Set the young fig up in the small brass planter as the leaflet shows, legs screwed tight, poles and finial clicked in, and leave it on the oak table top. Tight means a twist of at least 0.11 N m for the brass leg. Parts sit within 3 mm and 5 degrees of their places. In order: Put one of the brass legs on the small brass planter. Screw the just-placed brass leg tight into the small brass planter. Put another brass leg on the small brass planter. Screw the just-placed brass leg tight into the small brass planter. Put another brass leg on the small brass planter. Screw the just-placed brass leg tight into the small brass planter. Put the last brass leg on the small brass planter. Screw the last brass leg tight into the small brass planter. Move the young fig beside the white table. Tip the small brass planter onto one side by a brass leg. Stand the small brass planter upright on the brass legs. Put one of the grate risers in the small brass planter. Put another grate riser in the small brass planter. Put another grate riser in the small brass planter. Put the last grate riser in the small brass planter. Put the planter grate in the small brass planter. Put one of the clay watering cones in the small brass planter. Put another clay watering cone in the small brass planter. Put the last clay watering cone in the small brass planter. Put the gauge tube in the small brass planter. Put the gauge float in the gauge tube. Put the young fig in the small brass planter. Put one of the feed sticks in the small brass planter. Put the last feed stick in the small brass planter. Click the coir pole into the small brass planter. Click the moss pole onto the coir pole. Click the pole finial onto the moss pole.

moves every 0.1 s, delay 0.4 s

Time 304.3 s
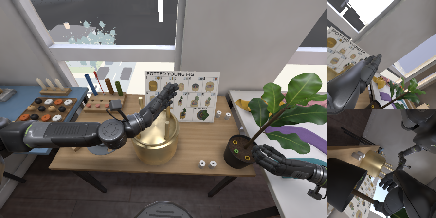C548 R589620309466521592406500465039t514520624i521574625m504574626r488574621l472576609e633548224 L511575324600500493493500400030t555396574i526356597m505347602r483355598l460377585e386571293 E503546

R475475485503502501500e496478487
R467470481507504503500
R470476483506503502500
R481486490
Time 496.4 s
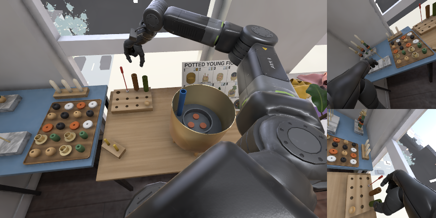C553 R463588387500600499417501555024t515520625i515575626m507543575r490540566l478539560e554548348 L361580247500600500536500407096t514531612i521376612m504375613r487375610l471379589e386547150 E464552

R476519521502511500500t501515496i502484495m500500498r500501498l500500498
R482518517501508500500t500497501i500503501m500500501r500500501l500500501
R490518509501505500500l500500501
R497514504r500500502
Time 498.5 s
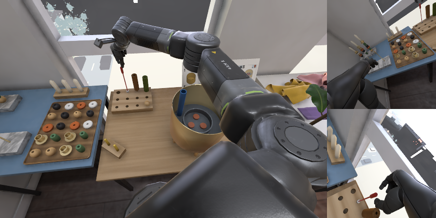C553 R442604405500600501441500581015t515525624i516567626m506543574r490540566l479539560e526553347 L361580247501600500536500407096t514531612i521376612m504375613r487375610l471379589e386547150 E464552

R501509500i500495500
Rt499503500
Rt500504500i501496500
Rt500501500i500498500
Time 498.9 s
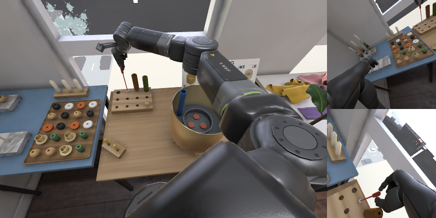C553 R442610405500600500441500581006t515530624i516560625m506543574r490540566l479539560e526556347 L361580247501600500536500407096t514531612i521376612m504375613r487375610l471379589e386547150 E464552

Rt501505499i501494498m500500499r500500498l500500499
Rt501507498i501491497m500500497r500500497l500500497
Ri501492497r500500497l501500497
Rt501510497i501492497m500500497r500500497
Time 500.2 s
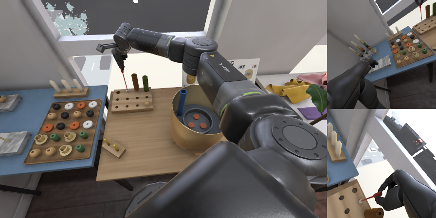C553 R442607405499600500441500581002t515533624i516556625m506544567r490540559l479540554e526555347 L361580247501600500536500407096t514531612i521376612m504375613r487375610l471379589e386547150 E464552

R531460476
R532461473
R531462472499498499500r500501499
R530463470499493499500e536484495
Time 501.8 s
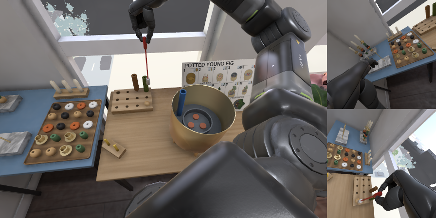C553 R484549363500600501408500538002t515533624i516556625m506545563r490542556l478542551e575537340 L361580247501600500536500407096t514531612i521376612m504375613r487375610l471379589e385547150 E464552

R540477473498471500500
R540482477498471499500
R536487483499472499500
R523495490499479499500
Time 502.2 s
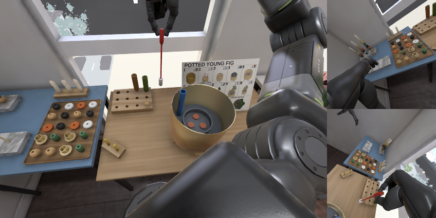C553 R499537350499600501400499501002t515533624i516556625m506545563r490542556l478542551e583536335 L361580247500600500536500407096t514531612i521376612m504375613r487375610l471379589e385547150 E464552

R511502496499487500500
R503503500499494500500
R500501501
hold
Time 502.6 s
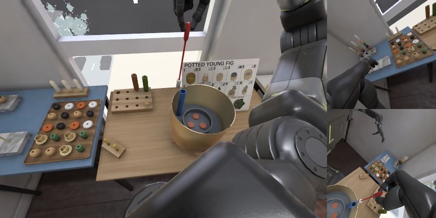C553 R513531341500600500406500467002t515533624i516556625m506545563r490542556l478542551e586536333 L361580247500600500536500407096t514531612i521376612m504375613r487375610l471379589e385547150 E464552

hold
hold
hold
hold
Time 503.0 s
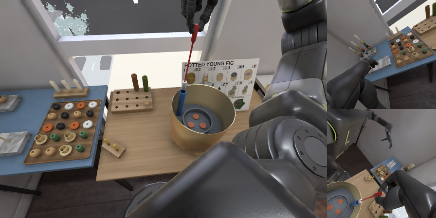C553 R516532340500600500410500456002t515533624i516556625m506545563r490542556l478542551e587537333 L361580247500600500536500407096t514531612i521376612m504375613r487375610l471379589e385547150 E464552

R498501501
Rt502509497i501492498
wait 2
R500500501
R501501501
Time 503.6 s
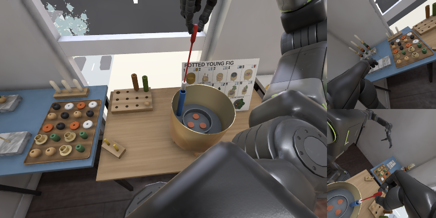C553 R516532340500600499410500456002t515533624i516556626m506545563r490542556l478542551e587537333 L361580247500600500536500407096t514531612i521376612m504375613r487375610l471379589e385547150 E464552

R502502502
R502503502
R502504501i502490497
R501505500
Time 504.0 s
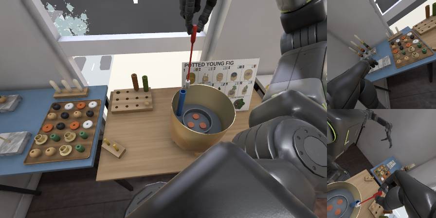C553 R516532340500600499410500456002t516534624i516557626m506545563r490542556l478542551e587537333 L361580247500600500536500407096t514531612i521376612m504375613r487375610l471379589e385547150 E464552

R500505500
R499504501
R499504501
R500505501
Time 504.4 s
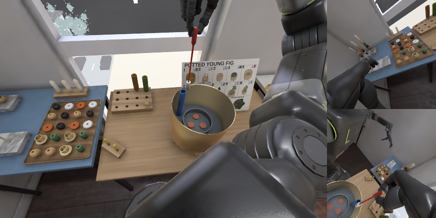C553 R517534340500600499410500456002t516534624i516557626m506545563r490542556l478542551e588538332 L361580247500600500536500407096t514531612i521376612m504375613r487375610l471379589e385547150 E464552

R500505501
hold
hold
hold
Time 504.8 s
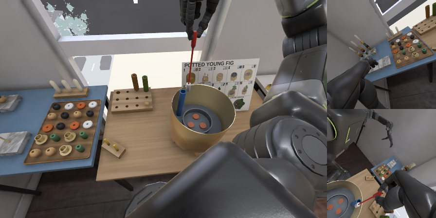C553 R516536340500600499410500456002t516533624i517557626m506545563r490542556l478542551e589539332 L361580247500600500536500407096t514531612i521376612m504375613r487375610l471379589e385547150 E464552

R500508500
R500517500
R499527500500500499500
R499533500
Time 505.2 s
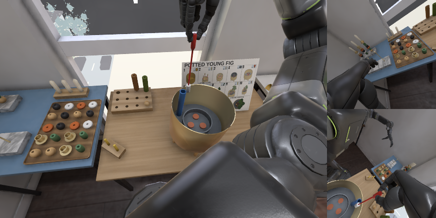C553 R516537340500600499410500456002t516533624i517557626m506545563r490542556l478542551e589539332 L361580247500600500536500407096t514531612i521376612m504375613r487375610l471379589e385547150 E464552

R499537501
R499537501
R499536500
R499537500
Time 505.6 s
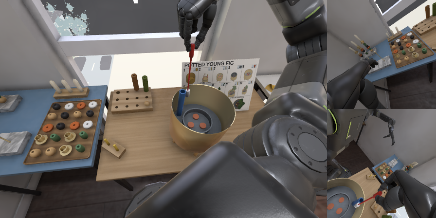C553 R516547340501600500410501456002t516533624i517557626m506545563r490542556l478542551e593542328 L361580247500600500536500407096t514531612i521376612m504375613r487375610l471379589e385547150 E464552

R498537500500500499500
R498536500
R499530500
R500524500
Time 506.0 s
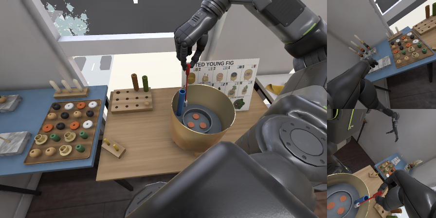C553 R516563340501600500410501456002t516533624i517557626m506545563r490542556l478542551e599545323 L361580247500600500536500407096t514531612i521376612m504375613r487375610l471379589e385547150 E464552

R500519500
R500515501
R499513502
R499511501
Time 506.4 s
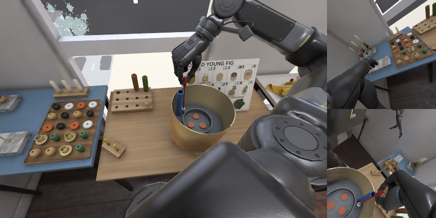C553 R516576340502600499410501456002t516534624i517557626m506545563r490542556l478542551e601545321 L361580247500600500536500407096t514531612i521376612m504375613r487375610l471379589e385547150 E464552

R499506501t499504499i500496498
Rt499503499i500496498
Rt498497502i499502502m500499511r500498510l501497508
Rt499500502i500500502
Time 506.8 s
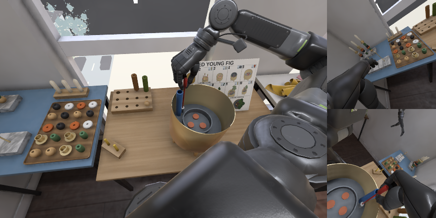C553 R515582340502600499410501456000t517538623i517550624m506545563r490542556l478542551e602546320 L361580247500600500536500407096t514531612i521376612m504375613r487375610l471379589e385547150 E464552

Rt499501501
Rt500505500l500500502
Rt500506500
Rt500502499i500498499
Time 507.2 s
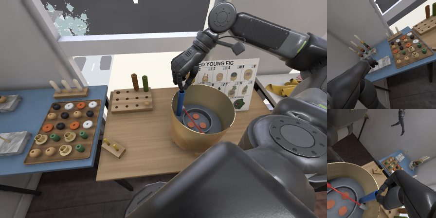C553 R515582340502600500410501456000t515537624i517552626m506543572r490540564l479539558e602546320 L361580247500600500536500407096t514531612i521376612m504375613r487375610l471379589e385547150 E464552

Rt501505498i501494498m500500498r500500498l500501499
Rm500500497r500500497l500500498
Rm500500497r500500497l501500497
Rt500505499m500500497r500500497l501500497
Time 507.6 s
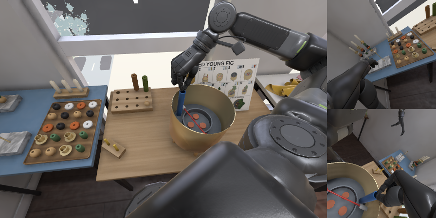C553 R515582340502600500410501456000t515540625i517552626m506544574r490540566l479539560e602546320 L361580247500600500536500407096t514531612i521376612m504375613r487375610l471379589e385547150 E464552

Rr500501498
Rm500500498l500501499
Rt500504499i500496499r500501499l500501499
Rt500504498
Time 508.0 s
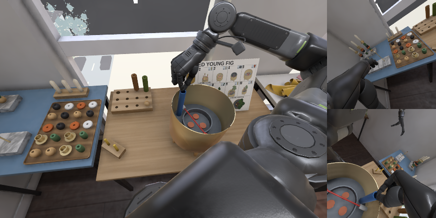C553 R515582340502600500410501456000t515540624i517551625m506544570r490540562l479539556e602546320 L361580247500600500536500407096t514531612i521376612m504375613r487375610l471379589e385547150 E464552

hold
hold
R501496500t501503499i501498499
R504492498499500499500t501497500i500506501m500500502r500500502l500500502
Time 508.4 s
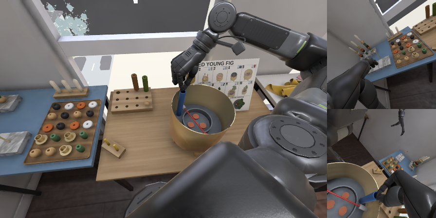C553 R515582340502600500410501456000t515540625i517551626m506544568r490541561l479540555e602546320 L361580247500600500536500407096t514531612i521376612m504375613r487375610l471379589e385547150 E464552

R513496490496499498500t500490500i498514501m500500505l500500503
R523505480493499497500t500489500i498518501m500500505r500500502
R529515469490498496500r500500502l500500502
R531522462489498495500i499506499r500500502
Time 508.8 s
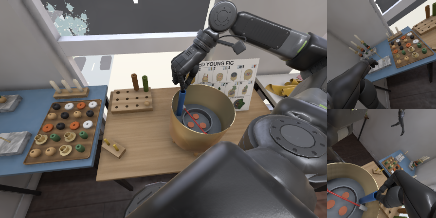C553 R516581340502600499410502456000t515538624i517550625m506544569r490541561l479540555e602546319 L361580247500600500536500407096t514531612i521376612m504375613r487375610l471379589e385547150 E464552

R529527458488498495500
R527529458488498495500r500499501l500499501
R526531461489498495500r500499501
R525532466491499495500r500499501e510493477
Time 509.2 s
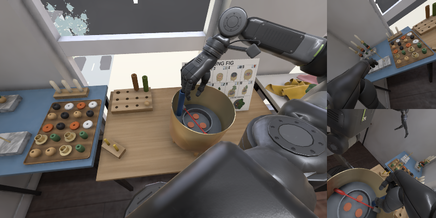C553 R527586327508599487411501454013t515527624i515567626m506544574r490541564l478540558e609543309 L361580247500600500536500407096t514531612i521376612m504375613r487375610l471379589e385547150 E464552

R517530478494499497500l501500500
R509527490
R504523498499500499500t500501500
R501517501
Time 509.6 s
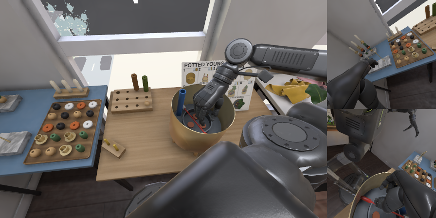C553 R539599310515595472412500452013t515527624i515567625m506544574r490540566l478539559e615539299 L361580247500600500536500407096t514531612i521376612m504375613r487375610l471379589e385547150 E464552

R499510501
hold
hold
hold
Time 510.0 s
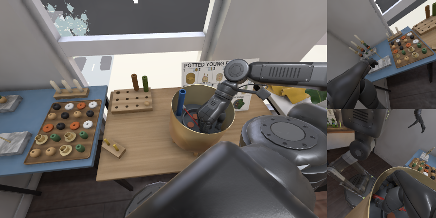C553 R542609307516594470413500451013t515527624i515567625m506544574r490540566l479539559e615539298 L361580247500600500536500407096t514531612i521376612m504375613r487375610l471379589e385547150 E464552

hold
R500505501
R500510501
R501513501
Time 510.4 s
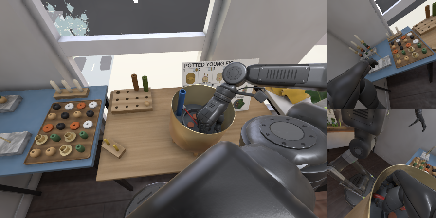C553 R542610307516594470413500451013t515527624i515567625m506544574r490540566l479539559e614539299 L361580247500600500536500407096t514531612i521376612m504375613r487375610l471379589e385547150 E464552

R500513501
R500508501
hold
hold
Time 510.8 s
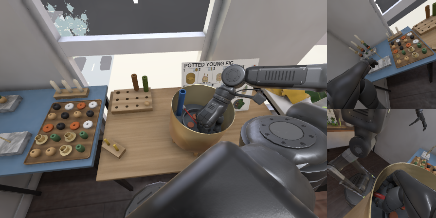C553 R542614307516594470413500451013t515527624i515567625m506544574r490540566l479539559e614539301 L361580247500600500536500407096t514531612i521376612m504375613r487375610l471379589e385547150 E464552

hold
Rt500505500i500496500
hold
Rt500505500i500496500
Rt500504500i501495500
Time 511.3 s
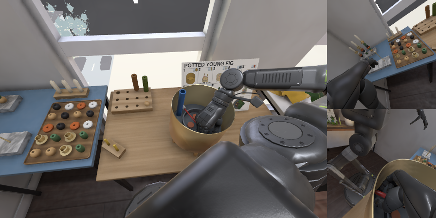C553 R542616307516594470413500451013t515527624i515567625m506544574r490540566l479539559e613540301 L361580247500600500536500407096t514531612i521376612m504375613r487375610l471379589e385547150 E464552

Rt500504500
Rt500504500i501495500
Rt500501500i500499500
Rt500505498i500495498m500500499r500500499l500500499
